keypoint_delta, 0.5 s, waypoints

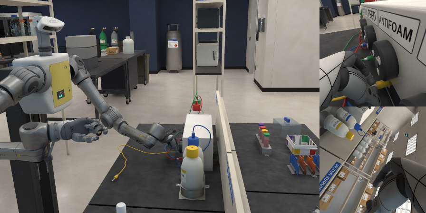R -206 362 964, 89 2 -46, 46 -10 88, 19, tips 16 26 122, 17 75 123, 7 47 80, -11 44 71. L 91 737 1651, 48 88 -5, -12 0 -99, 0, tips 18 -41 121, 19 -59 123, 7 -48 68, -11 -47 60. Base. Camera 772, -1 27 96, 100 3 0

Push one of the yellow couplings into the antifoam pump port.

R503501499502501505498502497t500501500i500500500m500500500r500500500 L500499499t501486496i502512494m500501500r500500500 B501500500
